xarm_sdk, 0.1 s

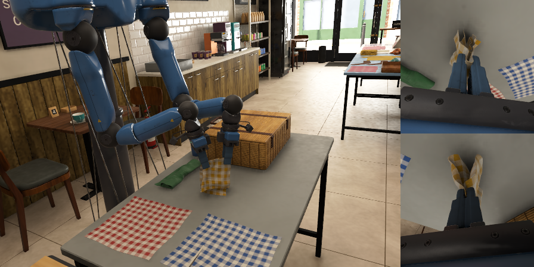R 442 -49 927, 20 8 -98, -69 72 -8, 3. L 504 13 927, -8 -19 -98, 69 -72 8, 10. Base. Camera 993 -974 1451, -49 80 -34, 87 49 -7
right.set_servo_cartesian([441.9, -48.8, 927.2, -175.5, 11.5, -135.2])
right.set_gripper_position(30)
left.set_servo_cartesian([504.2, 13.3, 927.3, 175.2, 10.8, 43.1])
left.set_gripper_position(88)
base.move(0.0, 0.0, 0.0)

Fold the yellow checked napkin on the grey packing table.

right.set_servo_cartesian([456.3, -47.1, 932.8, -173.9, 11.7, -127.9])
right.set_gripper_position(48)
left.set_servo_cartesian([509.4, 22.4, 934.0, 173.7, 10.4, 49.8])
left.set_gripper_position(48)
base.move(0.1, 0.0, 0.0)
